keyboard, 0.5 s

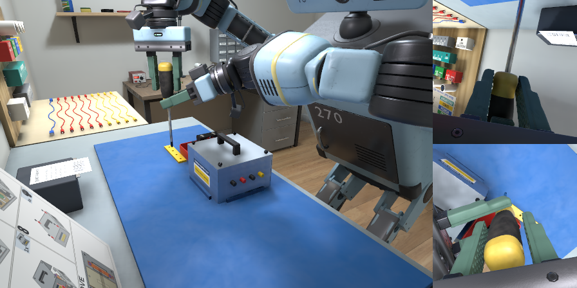R -114 128 625, 0 100 -1, -98 0 18, 40. L -111 167 626, -90 40 18, -19 0 -98, 26. Base. Camera 365, 0 40 92, 100 1 0

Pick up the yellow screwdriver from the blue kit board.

R> x40 L> d1 z29
